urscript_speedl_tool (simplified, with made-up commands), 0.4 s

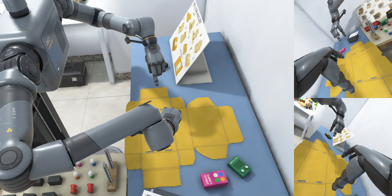R 21 727 542, 8 96 25, 32 -26 91, 60, tips 17 -7 123, 28 94 125, 6 44 75, -13 41 67. L -22 732 824, 7 98 -18, -33 19 93, 65, tips 17 9 123, 29 -101 125, 6 -44 75, -13 -40 67. Base. Camera 932, -6 72 69, 100 8 0

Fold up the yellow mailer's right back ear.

right: speedl(in_tool([-0.132, -0.015, 0.153, -0.01, -0.06, 0.23]), a=5)
right: rq_move(155)
right: set_thumb([0.000, 0.032, -0.016])
right: set_index([-0.001, -0.020, -0.017])
right: set_middle([0.000, 0.001, -0.002])
right: set_ring([0.000, 0.000, 0.000])
left: speedl(in_tool([-0.013, 0.060, 0.183, -0.31, 0.03, 0.24]), a=5)
left: rq_move(90)
left: set_thumb([0.000, -0.001, 0.002])
left: set_index([0.001, 0.001, 0.000])
left: set_middle([0.000, 0.000, 0.000])
left: set_ring([0.000, 0.000, 0.000])
set_base([0.000, 0.000, 0.000])
